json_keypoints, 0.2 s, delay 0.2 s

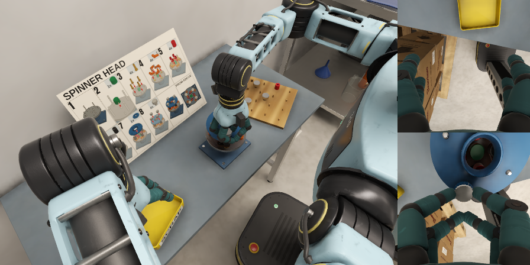R 353 58 161, -8 4 -100, -48 -88 0, 19, tips 18 -17 129, 19 18 130, -19 5 125, -19 -6 126. L 351 389 316, 0 0 -100, 0 -100 0, 112, tips 19 66 131, 19 -66 131, -19 -66 131, -19 66 131. Base. Camera 184 406 739, 36 -44 -82, -82 -57 -5
{"right": {"points": [361.7, 53.2, 280.6, 361.8, 74.7, 161.0, 343.3, 40.3, 161.1], "thumb": [17.7, -17.3, 128.8], "index": [18.6, 17.9, 130.3], "middle": [-18.6, 5.4, 125.3], "ring": [-18.6, -5.7, 125.5]}, "left": {"points": [351.3, 389.7, 435.8, 351.0, 323.6, 315.9, 351.1, 455.3, 315.7], "thumb": [18.6, 66.1, 131.1], "index": [18.6, -66.1, 131.0], "middle": [-18.6, -66.1, 131.0], "ring": [-18.6, 66.1, 131.0]}, "base": [0.0, 0.0, 0.000]}

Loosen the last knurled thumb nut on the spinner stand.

{"right": {"points": [368.9, 49.9, 284.1, 389.7, 60.1, 164.5, 346.7, 59.4, 164.6], "thumb": [17.6, -19.4, 128.7], "index": [18.6, 20.0, 130.1], "middle": [-18.6, 7.6, 125.1], "ring": [-18.6, -7.9, 125.2]}, "left": {"points": [351.2, 389.5, 435.9, 350.8, 323.6, 315.9, 350.9, 455.3, 315.8]}}
